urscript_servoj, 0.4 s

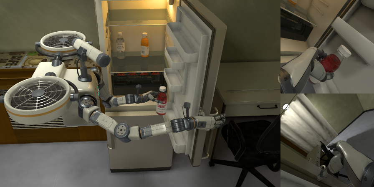R joints 83 45 -54 46 -70 37 -139, 701 -298 1192, 53 83 -18, 84 -53 0, 96, tips 15 -12 123, 21 106 124, 4 106 125, -13 107 122, -28 104 102. L joints 15 12 -39 122 134 84 -46, 506 110 985, 92 -26 -28, -26 -96 5, 52, tips 15 -13 125, 20 -80 125, 4 -81 125, -13 -80 121, -27 -78 109. Torso joints 551. Camera 294 -1293 2011, 4 82 -57, 100 -5 0
servoj([1.4526, 0.7880, -0.9385, 0.7962, -1.2301, 0.6390, -2.4346]) # right
rq_move(0) # right
set_thumb([0.015, -0.012, 0.123]) # right
set_index([0.021, 0.106, 0.124]) # right
set_middle([0.004, 0.106, 0.125]) # right
set_ring([-0.013, 0.107, 0.122]) # right
set_little([-0.028, 0.104, 0.102]) # right
servoj([0.2561, 0.2016, -0.6745, 2.1306, 2.3462, 1.4643, -0.7983]) # left
rq_move(116) # left
set_thumb([0.015, -0.013, 0.125]) # left
set_index([0.020, -0.080, 0.125]) # left
set_middle([0.004, -0.081, 0.125]) # left
set_ring([-0.013, -0.080, 0.121]) # left
set_little([-0.027, -0.078, 0.109]) # left
set_torso([0.551])

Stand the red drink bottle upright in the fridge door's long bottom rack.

servoj([1.4513, 0.7911, -0.9389, 0.8015, -1.2305, 0.6376, -2.4318]) # right
servoj([0.3302, 0.1862, -0.6292, 2.0005, 2.3989, 1.3931, -0.7806]) # left
rq_move(156) # left
set_thumb([0.019, -0.045, 0.117]) # left
set_index([0.020, -0.063, 0.123]) # left
set_middle([0.004, -0.071, 0.123]) # left
set_ring([-0.012, -0.076, 0.121]) # left
